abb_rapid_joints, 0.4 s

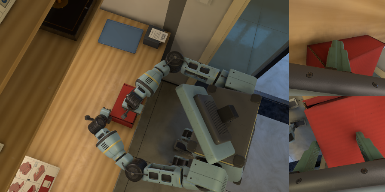R joints 107 8 -90 82 84 -88 -17, 506 17 96, 3 0 -100, 100 1 3, 71. L joints 85 16 -55 54 89 -75 25, 635 65 51, 2 -64 -76, 0 -76 64, 0. Torso joints 445. Base. Camera 367 435 1591, 7 -34 -94, -92 -38 7
T_ROB_R: MoveAbsJ [107.4,8.1,-90.0,81.8,83.6,-88.2,-17.1], vmax, fine, tool0;
T_ROB_R: g_MoveTo 70.9;
T_ROB_L: MoveAbsJ [84.5,16.4,-54.5,54.3,88.6,-74.7,25.1], vmax, fine, tool0;
T_ROB_L: g_MoveTo 0.0;
Set_torso [445.0];
Set_base [0.0,0.0,0.0];

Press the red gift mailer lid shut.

T_ROB_R: MoveAbsJ [105.9,7.8,-90.3,80.7,83.9,-88.0,-17.8], vmax, fine, tool0;
T_ROB_R: g_MoveTo 70.3;
T_ROB_L: MoveAbsJ [84.6,16.3,-54.5,54.1,88.6,-74.8,25.0], vmax, fine, tool0;
Set_base [0.1,-0.1,0.0];
